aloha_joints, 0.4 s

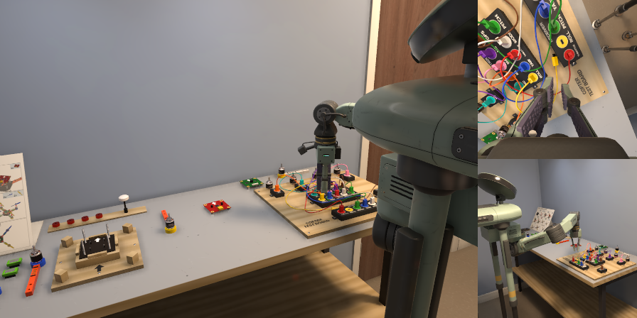R joints 74 110 -78 112 -67 93 -17, 641 -105 106, 0 0 -100, -84 54 0, 14. Torso joints 589. Base. Camera -170 516 539, 88 -35 -31, -39 -92 -5
[1.299, 1.921, -1.357, 1.962, -1.167, 1.628, -0.293, 0.12, 0.589, 0.000, 0.000, 0.000]

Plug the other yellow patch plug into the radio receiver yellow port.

[1.301, 1.867, -1.429, 2.013, -1.248, 1.566, -0.295, 0.12, 0.589, 0.000, 0.000, 0.000]
